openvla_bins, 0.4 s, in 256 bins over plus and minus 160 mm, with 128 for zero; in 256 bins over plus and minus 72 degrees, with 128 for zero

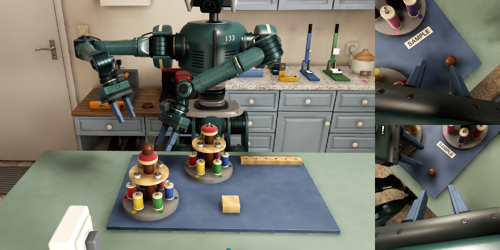R -215 -28 1151, 39 92 11, -60 34 -72, 43. L -84 71 1149, -38 92 9, -62 -32 71, 45. Base. Camera 643, -1 -91 -42

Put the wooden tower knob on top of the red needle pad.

128 128 128 128 128 128 100 105 140 153 128 128 128 103 128 128 128
